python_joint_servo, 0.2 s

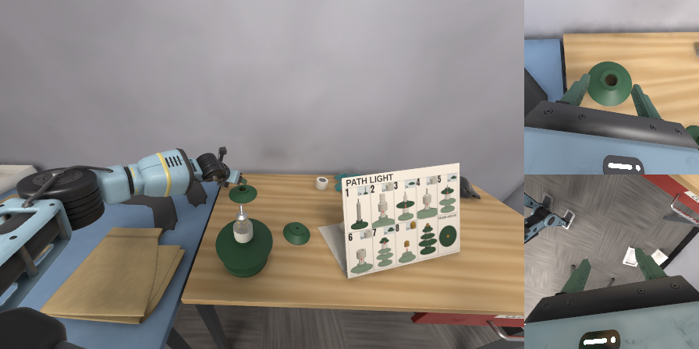R joints 91 103 -70 130 -89 84 -22, 303 -467 946, 0 -1 -100, 76 -65 1, 80. L joints 110 39 -100 71 -118 38 43, 749 282 909, 70 -9 -71, -12 -99 1, 75. Torso joints 425. Base. Head 14 34. Camera 190 22 1352, 80 20 -57, 25 -97 0
right.servo_j([1.583, 1.800, -1.228, 2.276, -1.552, 1.461, -0.379])
right.gripper.move(0.080)
left.servo_j([1.919, 0.673, -1.754, 1.238, -2.066, 0.658, 0.748])
left.gripper.move(0.075)
torso.move(0.425)
base.move(0.000, 0.000, 0.000)
head.move(0.251, 0.601)

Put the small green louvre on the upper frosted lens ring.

right.servo_j([1.582, 1.798, -1.228, 2.273, -1.553, 1.461, -0.379])
left.servo_j([1.891, 0.629, -1.751, 1.157, -2.045, 0.627, 0.712])
left.gripper.move(0.072)
